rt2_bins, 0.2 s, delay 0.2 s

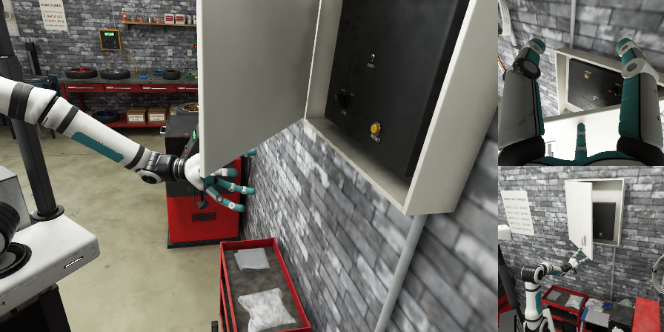R 547 410 1461, 94 33 13, -31 62 72, 158, tips 0 -90 146, 85 -28 147, 53 73 147, -53 73 146, -85 -28 146. Camera 930 -168 1823, -48 76 -44, 83 56 5

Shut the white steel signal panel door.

0 155 134 127 128 135 128 0 128 128 128 128 128 128 128 128 128 128 128 128 128 128 128
